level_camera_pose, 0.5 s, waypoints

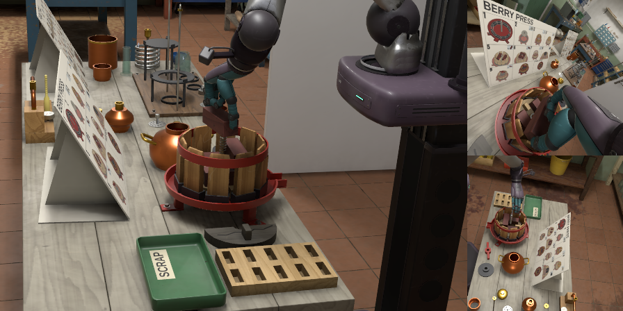R 4 561 1529, 6 100 2, -57 2 82, 55, tips 14 1 124, 20 32 78, 2 109 126, -13 114 119, -30 108 100. Base. Camera 799, 2 39 92, 100 -6 0
R501640632506600502443502582055t500500500i500500500m500500500r500500500l500500500 B500500500

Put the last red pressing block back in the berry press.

R496641643507600501464501593040t498524499i500500501m501477501
